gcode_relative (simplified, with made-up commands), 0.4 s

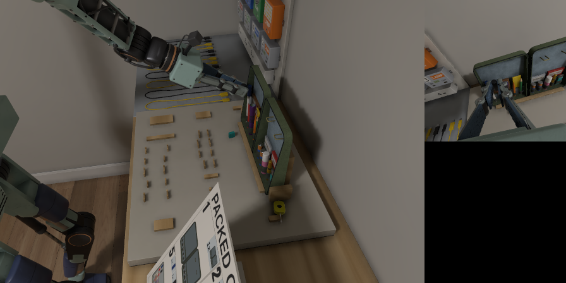R 691 99 173, 86 -4 -51, -5 -100 0, 13. Base. Camera 538 -569 618, 8 73 -68, 99 -15 -4

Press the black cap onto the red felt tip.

G91 G1 X2.8 Y0.7 Z-0.2 A0.0 B0.0 C0.0 S8.6
